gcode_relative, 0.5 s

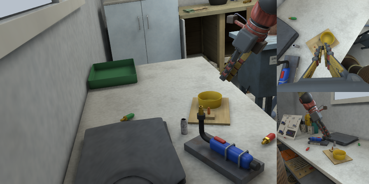R 496 -170 936, 14 -49 -86, -96 -27 0, 7. Camera 1091 444 1264, -37 -84 -40, -89 45 -12

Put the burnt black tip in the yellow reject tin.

G91 G1 X-20.6 Y-12.8 Z-18.5 A-3.8 B-1.1 C0.2 S0.0
